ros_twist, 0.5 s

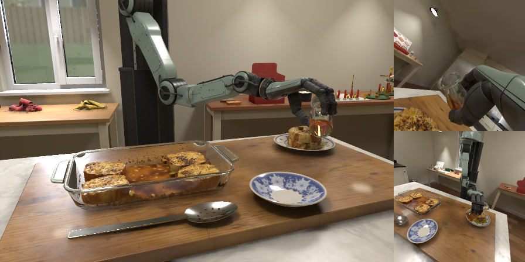R 614 599 144, 54 47 -69, 47 51 72, 50, tips 19 19 149, 27 86 150, 5 89 150, -16 84 145. Camera 1440 262 331, -96 -1 -27, -1 100 -1

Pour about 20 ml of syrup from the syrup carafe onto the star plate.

twist: {linear: {x: -0.003, y: 0.001, z: 0.011}, angular: {x: 0.03, y: 0.10, z: 0.00}}
gripper: {position: 0.034}
thumb: {thumb_x: 0.000, thumb_y: 0.000, thumb_z: 0.000}
index: {index_x: 0.000, index_y: 0.000, index_z: 0.000}
middle: {middle_x: 0.000, middle_y: 0.000, middle_z: 0.000}
ring: {ring_x: 0.000, ring_y: 0.000, ring_z: 0.000}
